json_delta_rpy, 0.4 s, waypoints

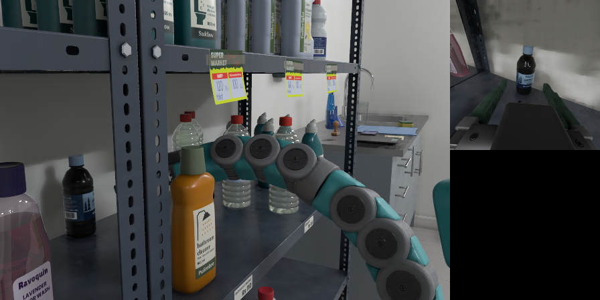R 651 -5 994, 90 36 -26, 38 -93 0, 80. Camera 43 653 1224, 48 -86 -18, -87 -49 0

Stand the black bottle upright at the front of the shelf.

{"arm": {"position": {"x": 47.3, "y": 17.9, "z": -12.2}, "rotation": {"roll": -0.1, "pitch": 0.2, "yaw": 0.0}}}
